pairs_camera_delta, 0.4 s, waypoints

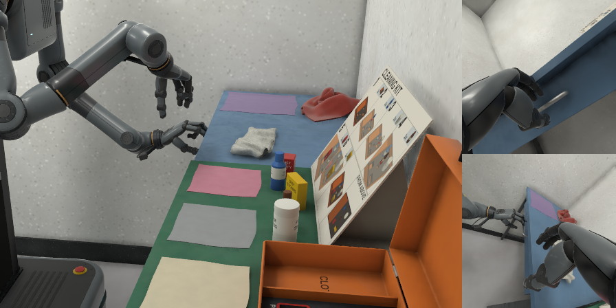R -151 -124 1463, 1 90 43, 52 -37 77, 72, tips 17 2 124, 28 91 124, 6 91 125, -13 41 67. L -90 -33 1793, 90 44 8, -43 83 36, 38, tips 17 -20 124, 26 -74 125, 6 -74 124, -13 -40 67. Base. Camera 1336, 3 -93 -36

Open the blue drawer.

R: position x=+0 y=+0 z=+0 thumb thumb_x=+0 thumb_y=+0 thumb_z=+0 index index_x=+0 index_y=+0 index_z=+0 ring ring_x=+0 ring_y=+0 ring_z=-1 | L: position x=+25 y=+10 z=+2 rotation rx=+0.0 ry=-0.1 rz=+0.2 grip=-1 thumb thumb_x=+0 thumb_y=+0 thumb_z=+0 index index_x=+0 index_y=+0 index_z=+0 middle middle_x=+0 middle_y=+0 middle_z=+0 ring ring_x=+0 ring_y=+0 ring_z=+0 | base forward=+0 left=+0 turn_left=+0.0
